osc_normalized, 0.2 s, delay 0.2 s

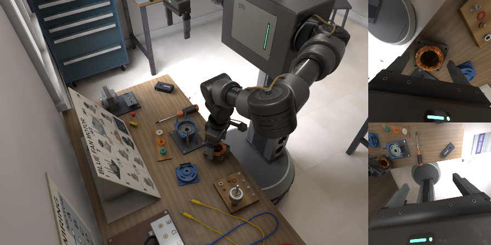R 356 -149 375, 0 0 -100, 0 -100 0, 110. L 406 176 55, 0 0 -100, 89 45 0, 95. Base. Camera 819 681 895, -33 -59 -74, -85 53 -5

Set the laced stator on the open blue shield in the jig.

[0.000, 0.000, 0.000, 0.000, 0.000, 0.000, -1.00, 0.002, 0.000, -0.036, 0.000, 0.000, 0.000, -0.72, 0.000, 0.000, 0.000]
